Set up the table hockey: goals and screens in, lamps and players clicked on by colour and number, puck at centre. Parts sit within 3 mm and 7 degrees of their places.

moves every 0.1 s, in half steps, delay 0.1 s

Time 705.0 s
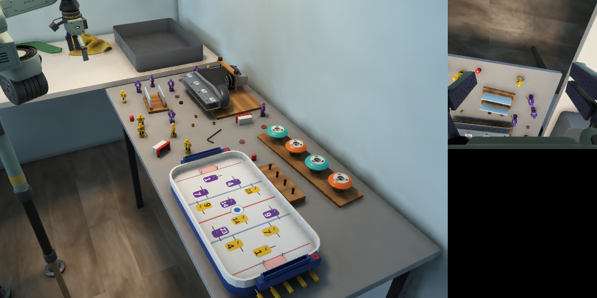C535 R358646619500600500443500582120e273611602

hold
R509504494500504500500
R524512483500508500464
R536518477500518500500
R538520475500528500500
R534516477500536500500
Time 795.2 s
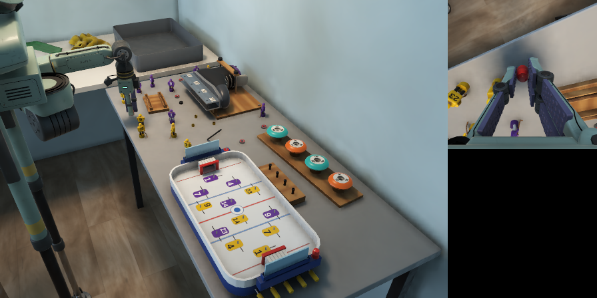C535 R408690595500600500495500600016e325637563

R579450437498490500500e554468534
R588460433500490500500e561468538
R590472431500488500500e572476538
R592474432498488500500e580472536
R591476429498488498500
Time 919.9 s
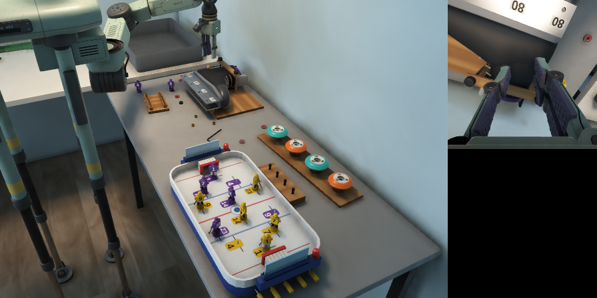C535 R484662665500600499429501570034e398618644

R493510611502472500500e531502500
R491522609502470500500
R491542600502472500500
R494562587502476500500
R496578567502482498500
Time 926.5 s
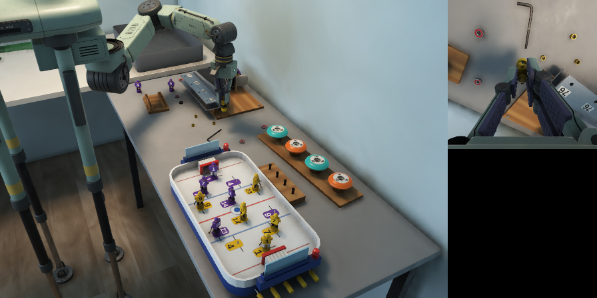C535 R499673580500600500413500549012e430613638

B498498500
B492491500
B483481500
B474472500
B468467500
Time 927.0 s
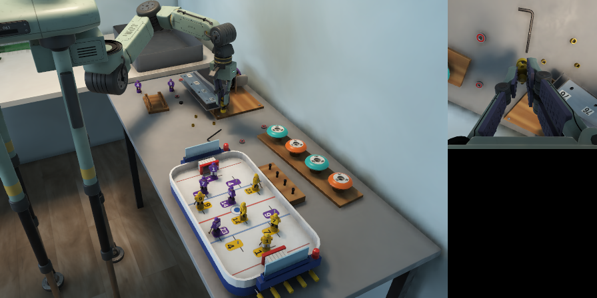C535 R498673576500600499413500549012e428613634

B466464500
B467465500
B471469500
B478476500
B486485500
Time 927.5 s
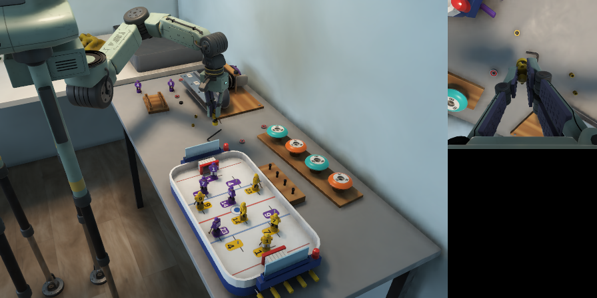C535 R490672552500600500413500549012e421613611

hold
hold
hold
hold
hold
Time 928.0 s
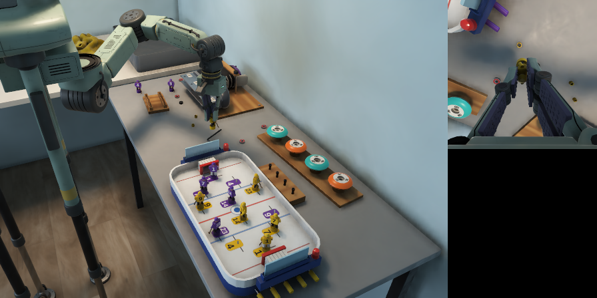C535 R488672548500600500413500549012e419613606

R500500500
hold
hold
hold
R501476494
R501456484
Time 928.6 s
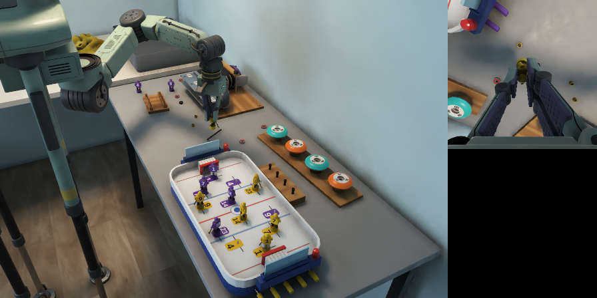C535 R488671547500600500413500549012e419613606

R508446455
R512454425
R517470401
R517488391e585498455
R518500387e591508450
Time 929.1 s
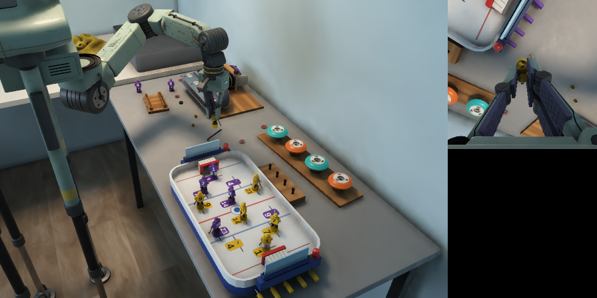C535 R491661531500600500413500549012e429607599

R518504387
R518504385
R518504385
R518506385e582518423
R518504387e578524421
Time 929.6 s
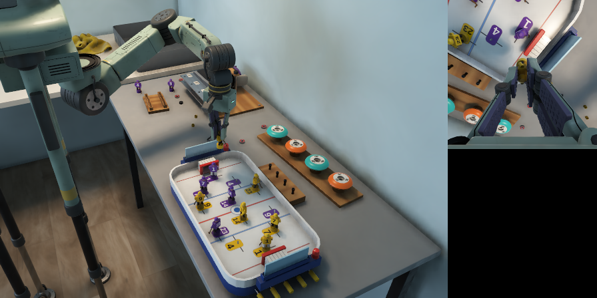C535 R496662501500600501413500549012e452606583

R518504387e568512412
R518504385e559498406
R518504385e552496403
R518504387e544498401
R518504387e538502398
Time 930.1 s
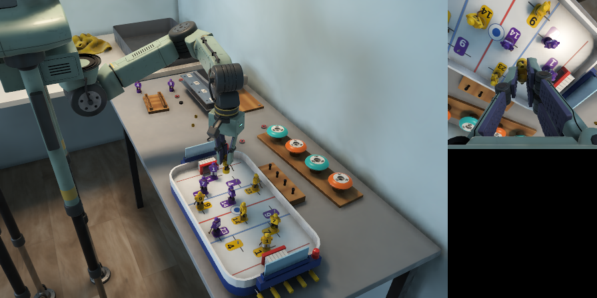C535 R500663472499600500413499549012e469609559

R518504385e533504393
R518506385e525506391
R518512387e519512392
R520524390e515520393
R518536397e509526400
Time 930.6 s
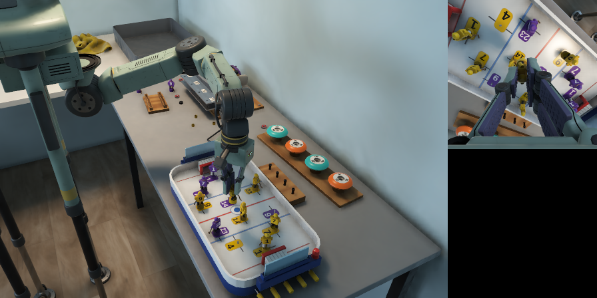C535 R504665442499600500413499549012e477610530

R515552419e507532422
R511560447e505532450
R508554473
R504540491
R502522500
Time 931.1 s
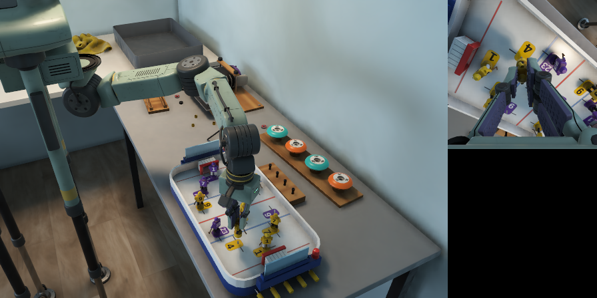C535 R507678426500600500413500549012e478618512

hold
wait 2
R500500500
R498504498
R498508498
R498512498
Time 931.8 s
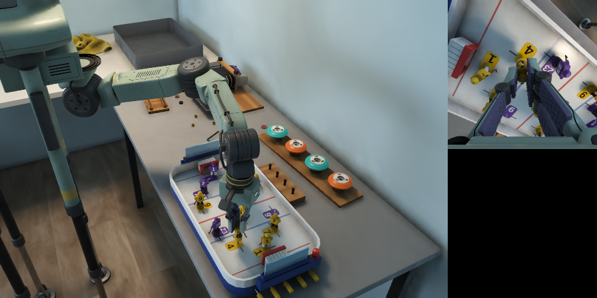C535 R507681426500600500413500549012e479620512

R500512498
R500514500
R500512500
R500512500
R500512500
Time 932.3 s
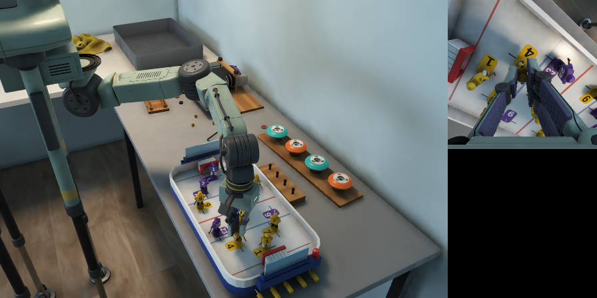C535 R507684426500600500413500549012e479621512

R500512500
R500512500
R500516500
R500520500
hold
R500500500
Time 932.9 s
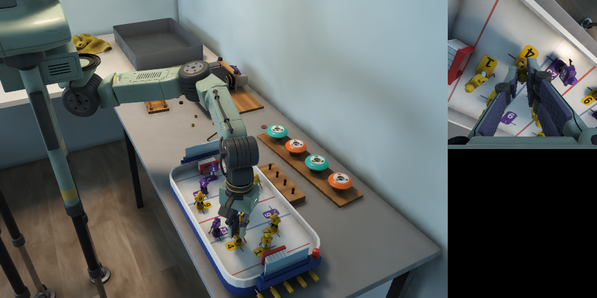C535 R507685426500600500413500549012e479623512

hold
hold
hold
hold
hold
R500498500500500500514
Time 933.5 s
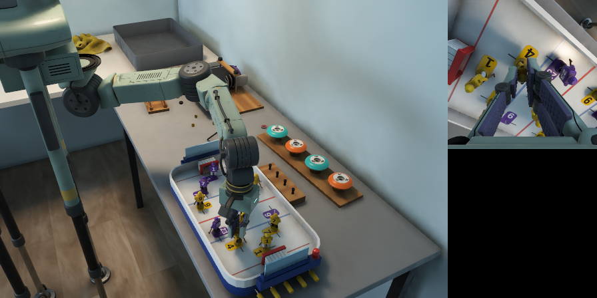C535 R507685426500600500413500549012e479623512

hold
hold
R500498500
hold
hold
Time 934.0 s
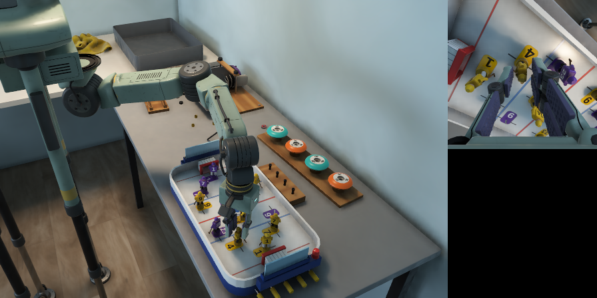C535 R507685426500600500413500549026e479622512

R500496500
R500478500
R499454504
R497428516
R491418535500502500508e493454531
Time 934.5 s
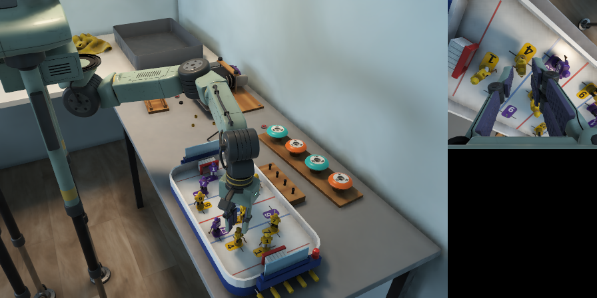C535 R507678426500600500413500549026e479621512

R482430566500506500500e492452564
R474456591500508500500
R469482606502512502500
R466494613502514502500e487492616
R464506613502516502500e480496614
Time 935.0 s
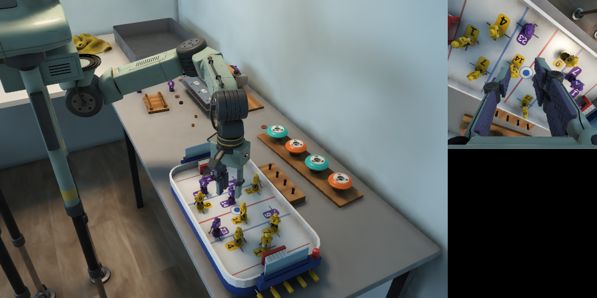C535 R501665447500600500416501555034e477612531

R464508611502516500500e474500613
R464512611502516502500e466506611
R464512611500514502500
R462512612502514502500
R460510612502516502500
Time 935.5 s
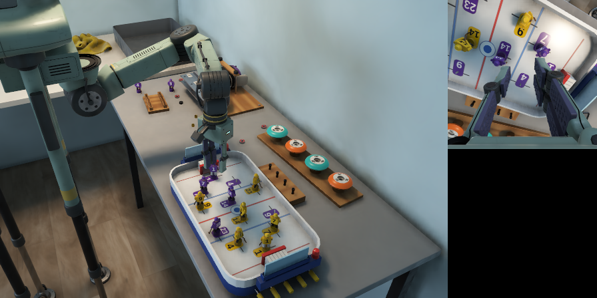C535 R492667476501600499424501565034e469612560

R460510610502516502500e440516600
R460512610502516502500e430516598
R458512610502516502500e423522594
R458512612500516502500e413528592
R459510608500516500500
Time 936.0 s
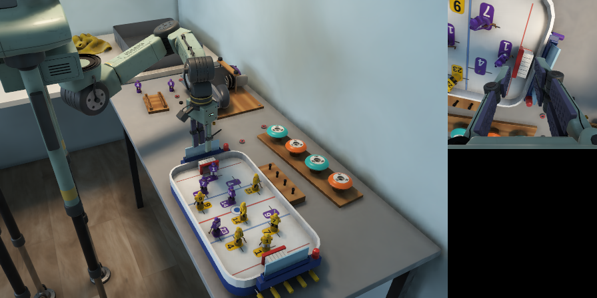C535 R481670504500600500434500576034e452617586

R456510609502516500500
R454510609502514502500
R455510607502514502500
R455510607502516500500e372512552
R454510609502516500500e360496542
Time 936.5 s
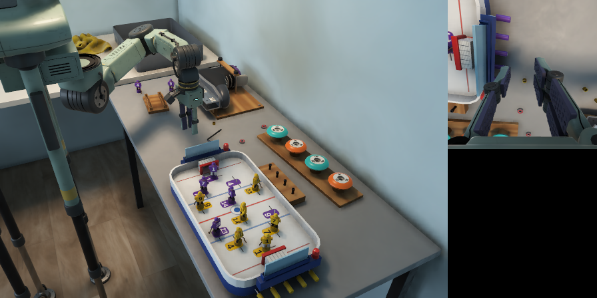C535 R470673532500600500445500584034e426626606

R453510606502516502500e360500531
R451510606500516502500e357498516
R451510606500514500500e361506507
R449508606502514500500e370514497
R448510608502516500500e372502485
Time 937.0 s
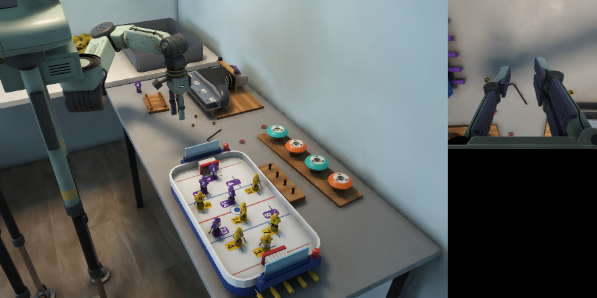C535 R457675560500600500457501590034e389627613

R449510606502516500500e384502477
R449510606502516500500e395518475
R447510605500516502500e402506469
R448510601500514502500e413490465
R444508607502514500500e422498465
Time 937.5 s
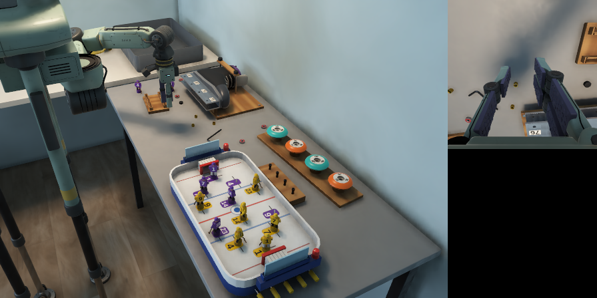C535 R442678590500600499471501596034e354629606

R445508603502516500500e437516470
R445510603502516500500e445522472
R443510602502516500500e456520476
R443510602502516500500e464518478
R441510602502516500500e471514482
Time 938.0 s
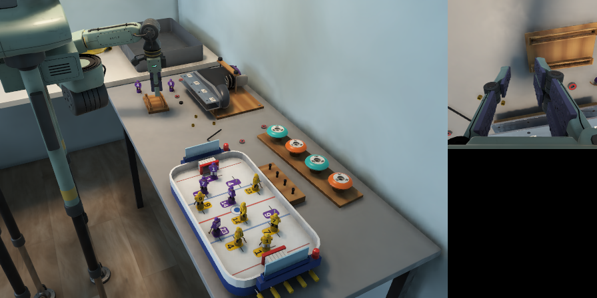C535 R429680614500600499484501599034e342633600

R441510602502516500500e479512485
R444508600502516500500e484508488
R441508602502514500500e491506494
R442508600502514500500e497504497
R442508598502514500500e502502502
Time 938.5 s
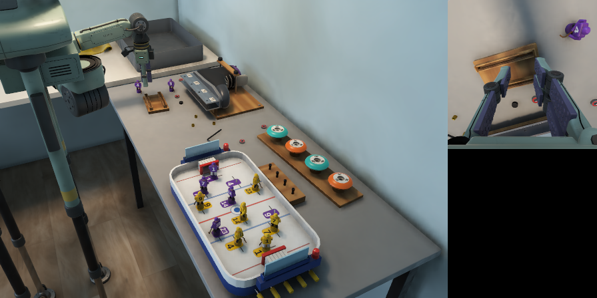C535 R414682640500600499497501600034e337636596

R446512589502510500500e505504505
R457506575502506500500e509498506
R470506555
R482502537
R492500517
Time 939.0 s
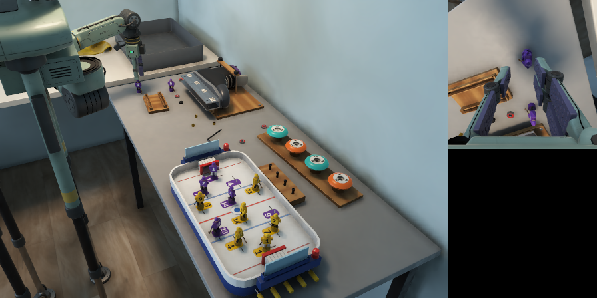C535 R402684659500600499503501600034e338637597

hold
R502500500
hold
R500508500
R500524500500496500500
R498536502500492500500
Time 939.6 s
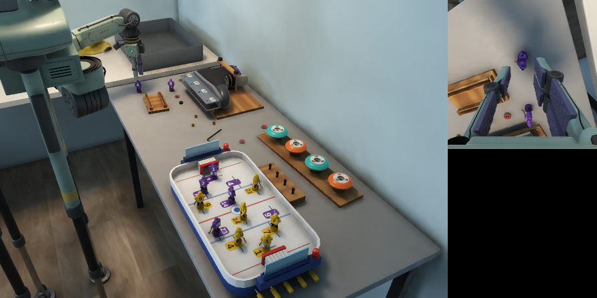C535 R401686661500600500503500600034e338638597

R498542502500492500500
R498542502
R500534500
R500520500
hold
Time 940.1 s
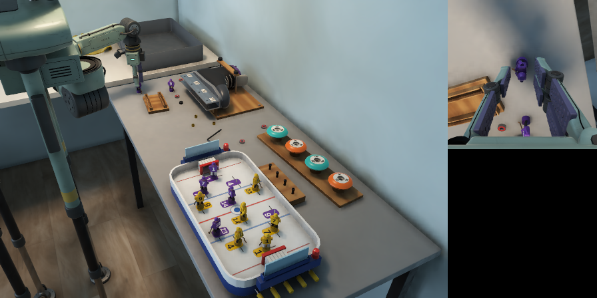C535 R401695661500600500499500600034e338643597

hold
R502500500502500500466
hold
R500500500
hold
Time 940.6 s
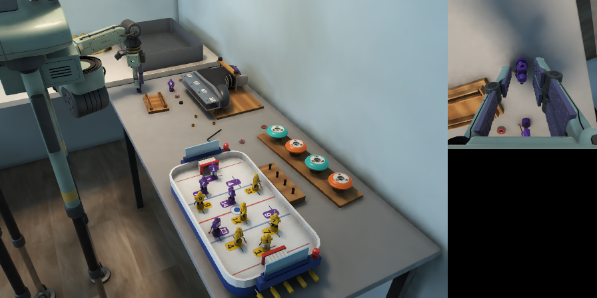C535 R401696661500600501499499600029e338643597

hold
hold
hold
hold
hold
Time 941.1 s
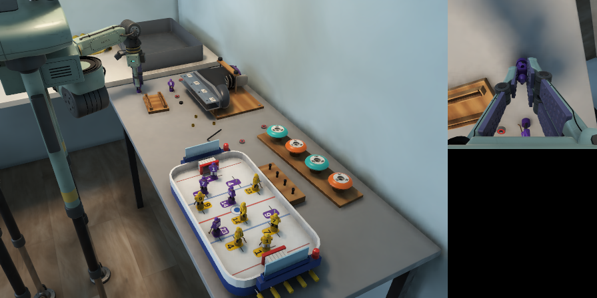C535 R401696661500600501499499600012e338643597

R500486500e502486502
R500468498e500478500
R506442489
R515420477
R528416457e500456498
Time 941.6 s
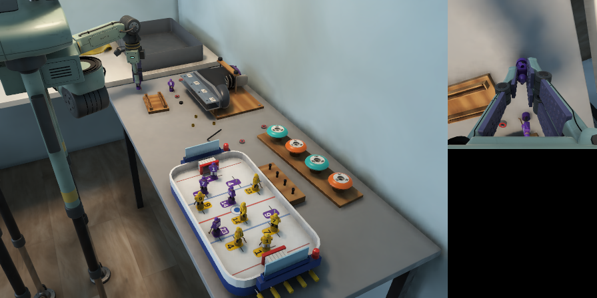C535 R401689660500600501499499600012e337640597

R540428437e496440491
R550446419e496438489
R556464410e500454492
R561478407e501474496
R559486406e506484501
